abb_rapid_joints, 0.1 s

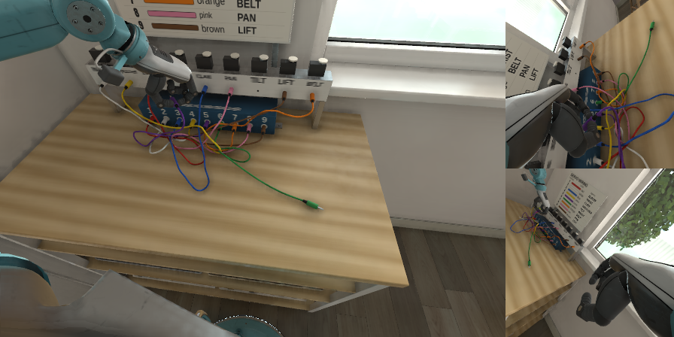R joints 81 96 -44 126 116 -55 -5, 433 -303 255, 16 23 -96, 76 59 27, 10, tips 17 29 106, 18 65 107, 6 44 74. L joints 126 78 -105 117 86 -65 2, 498 348 146, 0 21 -98, -82 56 12, 1, tips 18 -34 106, 19 -55 108, 7 -45 63. Torso joints 202. Base. Camera 183 29 447, 56 23 -79, 38 -92 0
T_ROB_R: MoveAbsJ [80.6,96.2,-44.3,126.0,115.6,-55.3,-5.5], vmax, fine, tool0;
T_ROB_R: g_MoveTo 10.3;
T_ROB_R: Set_thumb [17.2,28.9,106.0];
T_ROB_R: Set_index [18.0,64.8,107.4];
T_ROB_R: Set_middle [6.2,43.7,73.7];
T_ROB_L: MoveAbsJ [125.9,77.7,-105.2,116.9,86.4,-64.9,2.4], vmax, fine, tool0;
T_ROB_L: g_MoveTo 0.6;
T_ROB_L: Set_thumb [18.0,-34.4,106.0];
T_ROB_L: Set_index [19.2,-55.4,108.1];
T_ROB_L: Set_middle [6.9,-44.6,62.9];
Set_torso [202.0];
Set_base [0.0,0.0,0.0];

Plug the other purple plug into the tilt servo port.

T_ROB_R: MoveAbsJ [80.4,96.2,-44.4,125.9,115.6,-55.1,-5.7], vmax, fine, tool0;
T_ROB_R: g_MoveTo 10.8;
T_ROB_R: Set_index [18.0,64.8,107.3];
T_ROB_R: Set_middle [6.2,43.9,73.3];
T_ROB_L: MoveAbsJ [123.4,67.2,-105.0,109.6,94.0,-60.8,-8.7], vmax, fine, tool0;
T_ROB_L: g_MoveTo 0.0;
T_ROB_L: Set_thumb [19.0,-46.4,100.0];
T_ROB_L: Set_index [21.3,-43.4,100.1];
T_ROB_L: Set_middle [6.8,-44.7,62.8];
